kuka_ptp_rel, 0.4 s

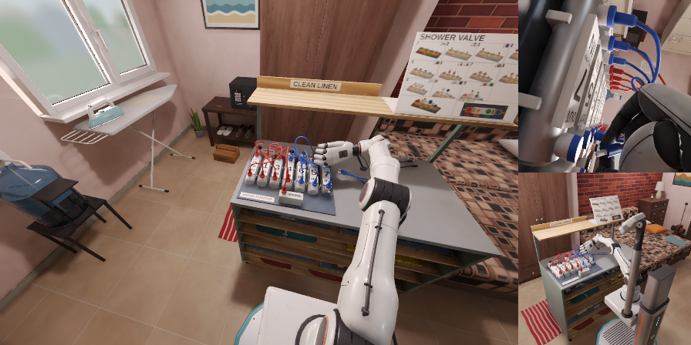R joints 15 67 39 23 126 135, 809 67 962, 54 72 -45, -78 63 7, 0, tips 23 58 152, 27 73 155, 9 64 89, -14 61 79, -32 59 72. Torso joints 470. Base. Head 14 43. Camera 23 175 1541, 71 17 -69, 23 -97 0

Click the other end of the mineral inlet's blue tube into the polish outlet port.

SET_thumb({thumb_x 1.1, thumb_y 5.9, thumb_z -2.5})
SET_index({index_x 1.9, index_y -6.2, index_z -3.3})
SET_middle({middle_x 0.0, middle_y 0.0, middle_z 1.2})
